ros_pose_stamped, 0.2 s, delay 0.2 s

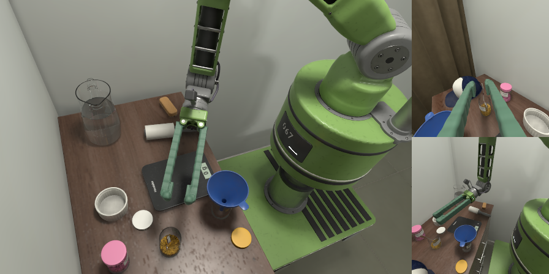R 594 79 207, 48 81 -33, 86 -51 1, 30. Camera 721 376 836, -32 -54 -78, -92 39 11
pose: {position: {x: 0.5936, y: 0.0795, z: 0.2067}, orientation: {x: -0.707, y: -0.406, z: -0.505, w: 0.285}}
gripper: {position: 0.0303}

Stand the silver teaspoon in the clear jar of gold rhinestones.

pose: {position: {x: 0.5933, y: 0.0787, z: 0.2093}, orientation: {x: -0.704, y: -0.406, z: -0.505, w: 0.291}}
gripper: {position: 0.0695}
